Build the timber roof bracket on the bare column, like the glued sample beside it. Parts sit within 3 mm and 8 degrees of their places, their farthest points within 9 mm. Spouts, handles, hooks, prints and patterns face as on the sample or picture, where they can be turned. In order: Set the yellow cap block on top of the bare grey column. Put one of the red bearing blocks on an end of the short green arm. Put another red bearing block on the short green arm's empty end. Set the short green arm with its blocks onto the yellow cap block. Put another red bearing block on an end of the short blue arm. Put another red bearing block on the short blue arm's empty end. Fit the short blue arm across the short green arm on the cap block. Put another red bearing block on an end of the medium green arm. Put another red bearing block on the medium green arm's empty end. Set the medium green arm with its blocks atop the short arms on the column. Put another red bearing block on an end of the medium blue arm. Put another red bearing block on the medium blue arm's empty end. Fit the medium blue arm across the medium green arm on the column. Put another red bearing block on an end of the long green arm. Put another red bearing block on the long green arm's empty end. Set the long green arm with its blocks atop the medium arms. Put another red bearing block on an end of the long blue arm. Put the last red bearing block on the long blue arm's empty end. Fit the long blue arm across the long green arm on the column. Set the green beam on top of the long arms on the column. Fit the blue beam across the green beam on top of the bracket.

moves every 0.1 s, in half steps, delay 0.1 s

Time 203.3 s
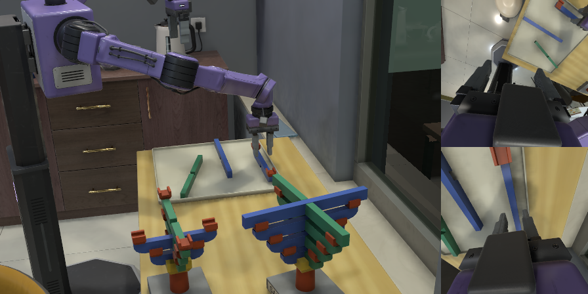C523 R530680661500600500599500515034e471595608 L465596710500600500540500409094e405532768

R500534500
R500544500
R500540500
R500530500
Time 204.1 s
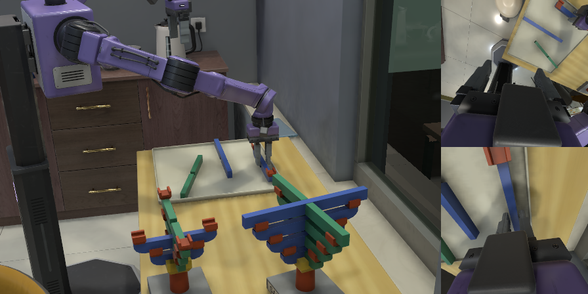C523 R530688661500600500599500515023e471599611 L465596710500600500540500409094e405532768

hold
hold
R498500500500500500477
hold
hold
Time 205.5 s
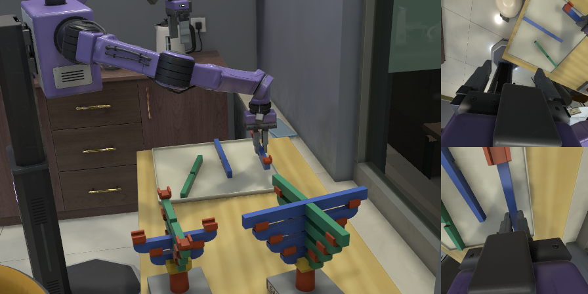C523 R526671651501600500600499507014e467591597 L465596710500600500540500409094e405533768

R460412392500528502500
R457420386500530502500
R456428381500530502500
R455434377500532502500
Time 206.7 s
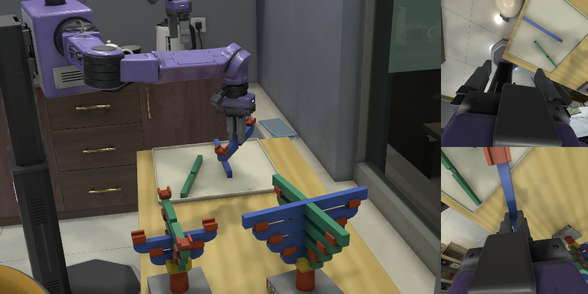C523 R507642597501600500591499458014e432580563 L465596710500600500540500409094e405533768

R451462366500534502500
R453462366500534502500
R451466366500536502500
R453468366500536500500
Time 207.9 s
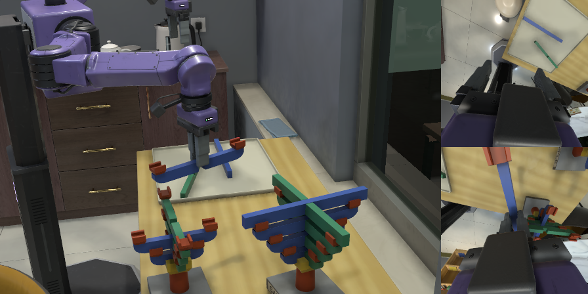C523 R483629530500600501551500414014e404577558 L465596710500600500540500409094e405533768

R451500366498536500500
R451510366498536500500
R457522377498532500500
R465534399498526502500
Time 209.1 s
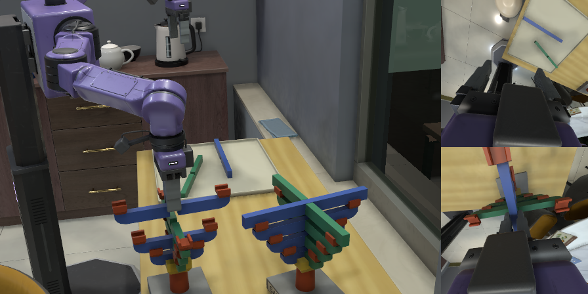C523 R472637499500600500525500403014e412579558 L465596710500600500540500409094e405533768

R500508500
R500516500
R500522500500498500500
R500522500
R500524500
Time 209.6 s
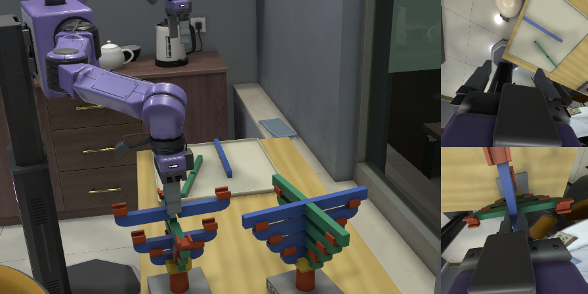C523 R472640499500600500525500403014e412579558 L465596710500600500540500409094e405533768

R498524502
R498526502
R500528500
R500530498
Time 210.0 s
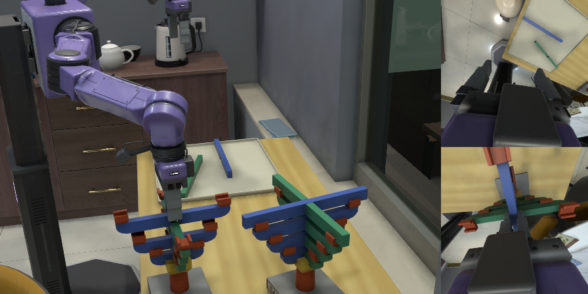C523 R472643499500600500526500403014e413580558 L465596710500600500540500409094e405533768

R502526498
R500512498
R500500498
R500498498
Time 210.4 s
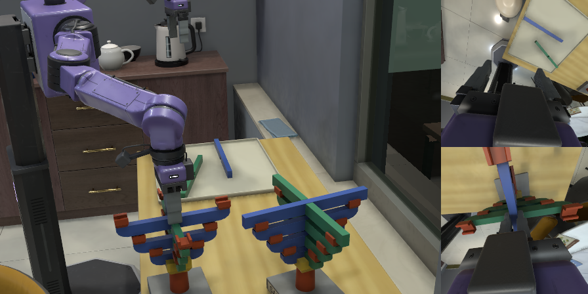C523 R472644499501600499526498403014e413581558 L464596711500600500540499409094e405533768

hold
hold
R500498502
hold
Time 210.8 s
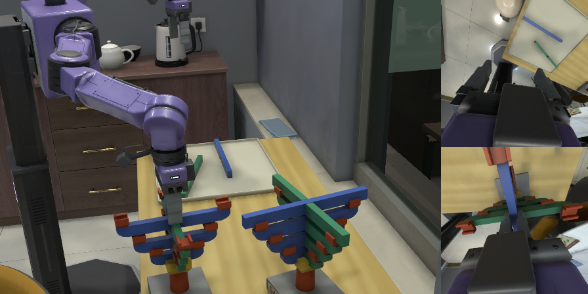C523 R472644499500600500526500403014e413580558 L465596710500600500540500409094e405533768

hold
R500498500
hold
hold
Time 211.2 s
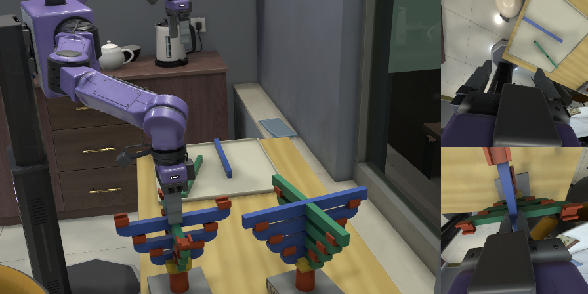C523 R472644499500600500526500403014e413580558 L465596710500600500540500409094e405533768

hold
R500498500500500500510
R500498500500500500507
hold
hold
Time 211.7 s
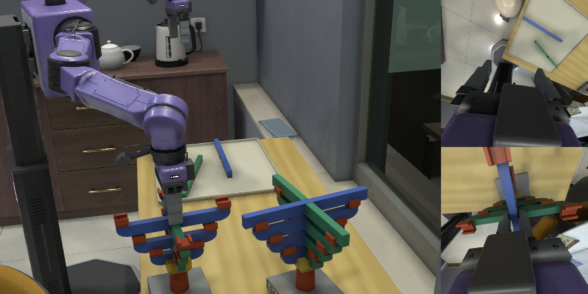C523 R472644499500600500526500403021e413580558 L465596710500600500540500409094e405533768

R500494500
R498482500
R498478500
hold
hold
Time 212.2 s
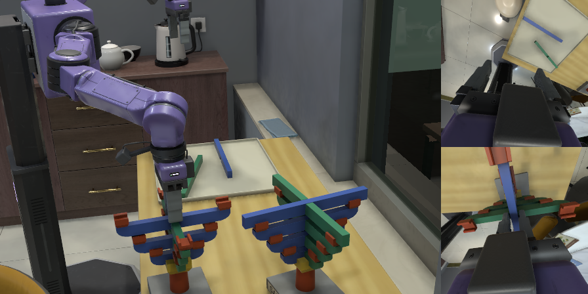C523 R472642499500600500526500403021e413580558 L465596710500600500540500409094e405533768

R500496502
hold
hold
R500500500500500500478
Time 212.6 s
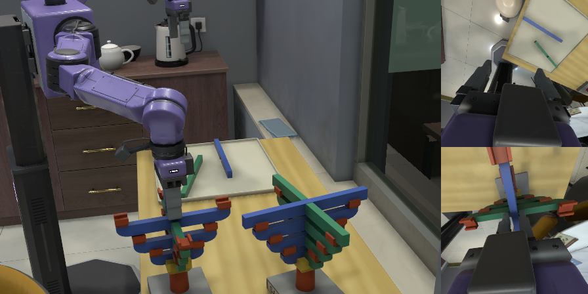C523 R472641499500600500526500403021e412579558 L465596710500600500540500409094e405533768

hold
hold
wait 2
R500506500
R500514502e498510502
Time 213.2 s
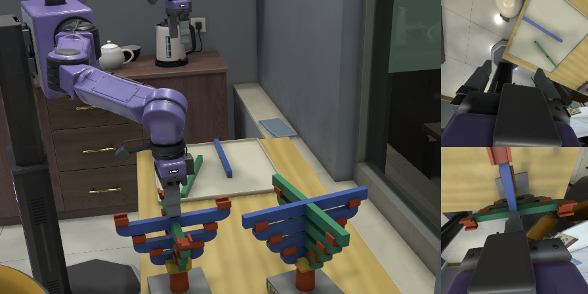C523 R472641499500600500526500403000e412579558 L465596710500600500540500409094e405533768

R500520502
R500522500
R500524498
R500524498
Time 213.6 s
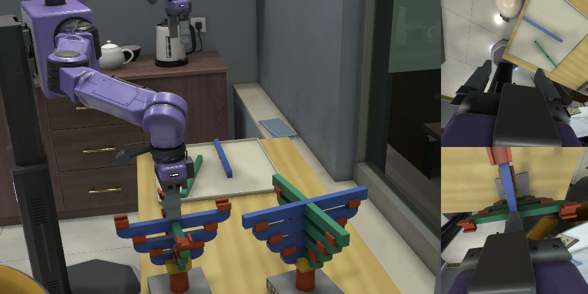C523 R472643499500600500526500403000e413581558 L465596710500600500540500409094e405533768

R500526498
R501530496
R501524496
R501516496502500502500
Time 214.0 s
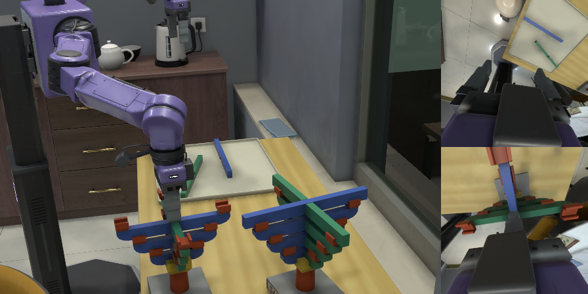C523 R472644499501600499526499403000e413581558 L464596711500600500540499409094e405533768

R501506496
R500500498
R500498498
R498498500
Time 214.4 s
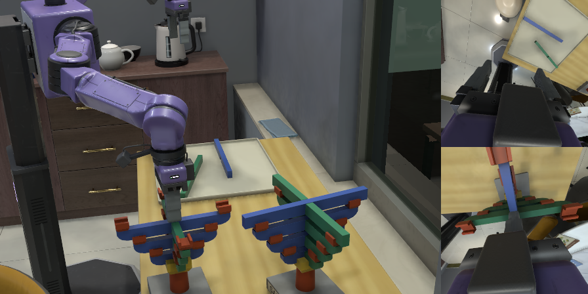C523 R472644499500600499526499403000e413581558 L465596710500600500540500409094e405533768

hold
hold
hold
R500478502500500500523
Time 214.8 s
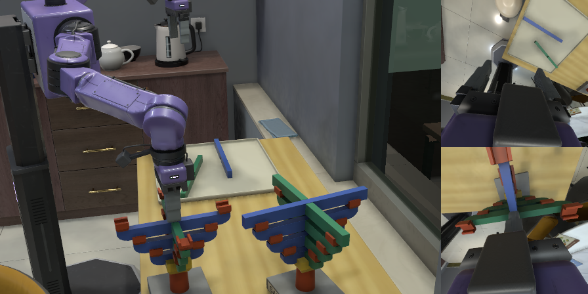C523 R472644499500600500526500403000e413581558 L465596710500600500540500409094e405533768

R500456508
R500438539500492500500
R501438576500484500500
R499454610500474500500e417486498
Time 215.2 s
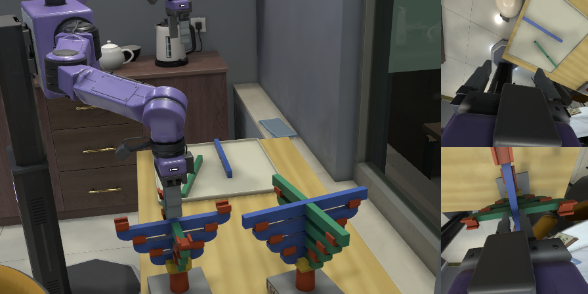C523 R472639500500600500526500404023e411579558 L465596710500600500540500409094e405533768

R499478630500470500500e416492502
R499500640500468500500e426502504
R500516645502468500500
R500526645502468500500
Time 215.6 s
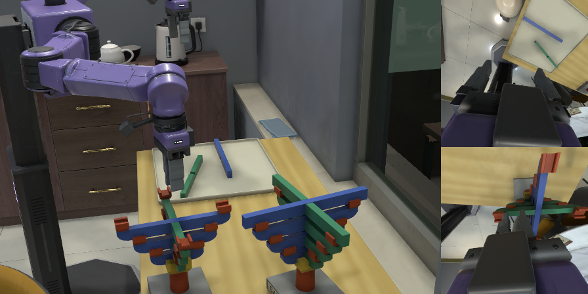C523 R472634519500600498540498408023e398577558 L465596710500600500540500409094e405533768

R500532645504468501500
R498536644502468500500
R498538644502468500500
R498542644502468500500e490510500
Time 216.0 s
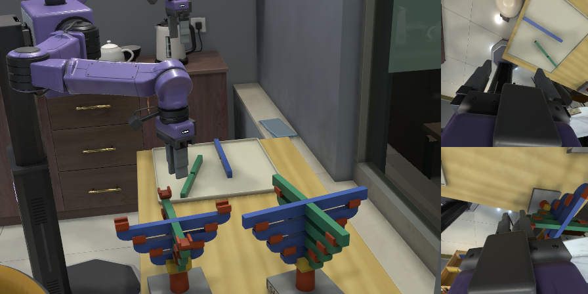C523 R472639544500600498557498418023e389577559 L465596710500600500540500409094e405533768

R500544643502468500500e500510498
R501546641502468500500e511510496
R499548638502468500500e520506494
R499548638502468500500e530508494
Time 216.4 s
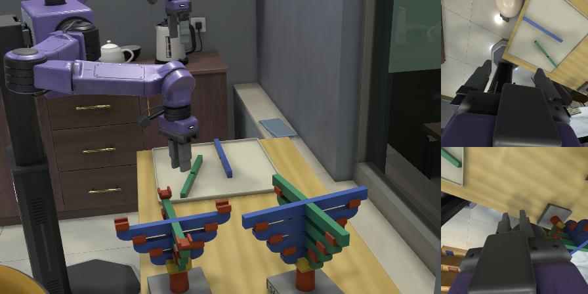C523 R472645563500600498569499428023e389579559 L465596710500600500540500409094e405533768

R497550638502468500500e542508494 Le500504500
R499550636502470500500e555508492 Le502502500
R500552635502470500500e566508495
R500552635502470500500
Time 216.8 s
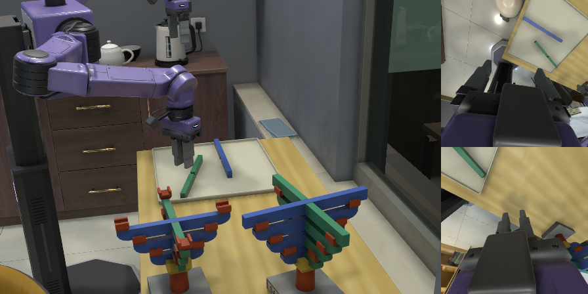C523 R472653585500600499580499441023e395580558 L465596710500600500540500409094e405533768

R500554635502470500500
R498556634500470500500
R498556632500470500500
R498558632500470500500
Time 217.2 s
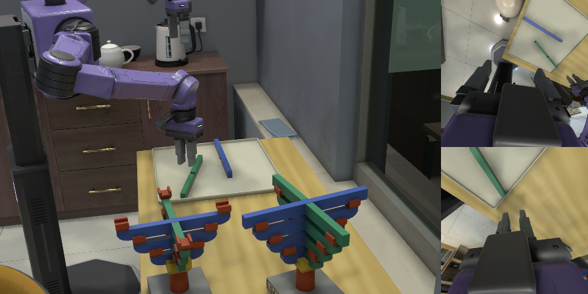C523 R473661606500600499589500455023e409581558 L465596710500600500540500409094e405533768

R499560630502470500500
R499564630502470498500
R500564624502472498500
R501560610502476498500
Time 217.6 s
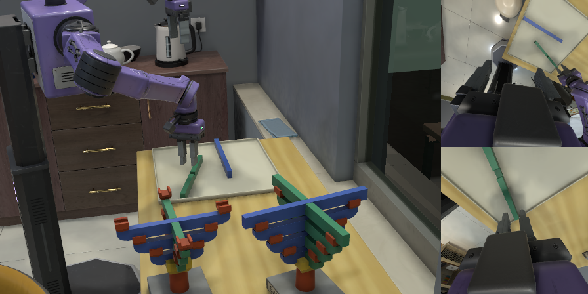C523 R473671627500600499595500470023e431582563 L465596710500600500540500409094e405533768

R501554590500480500500
R500544563500486500500
R500532539
R500520520502496498500
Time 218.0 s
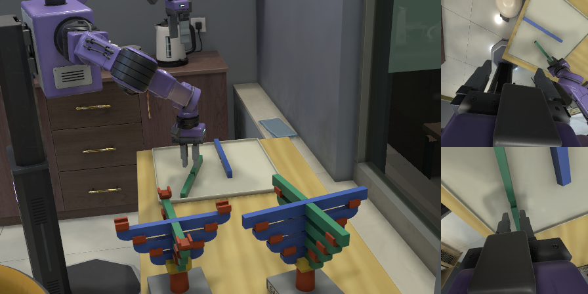C523 R473680643500600499598500482023e449584574 L465596710500600500540500409094e405533768

hold
hold
R500500500500498500500
hold
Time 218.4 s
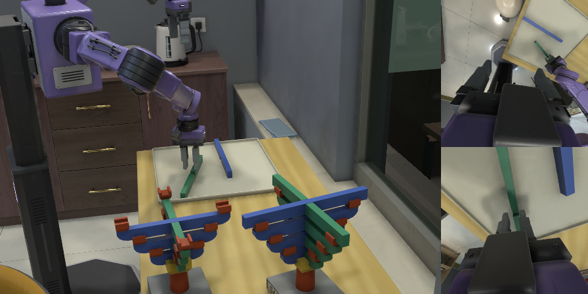C523 R473683645501600500599499484023e452585576 L465596710500600500540500409094e405533768

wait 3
R502508500
R502518500
R502532498
R502538500
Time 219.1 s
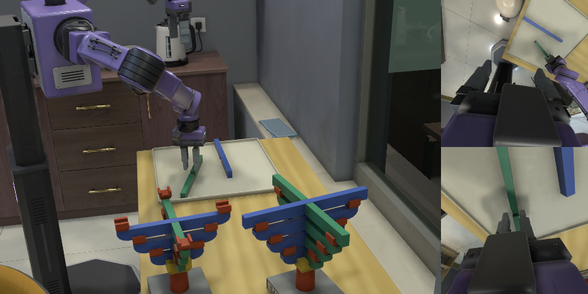C523 R473684645500600500599500484023e452585576 L465596710500600500540500409094e405533768

R500536500
R500528500
hold
hold
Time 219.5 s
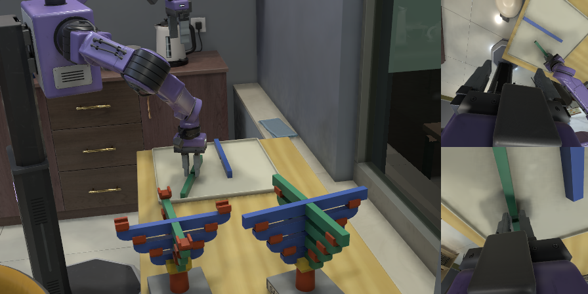C523 R473689645500600500599500484023e454587579 L465596710500600500540500409094e405533768

hold
hold
R498500500500500500477
hold
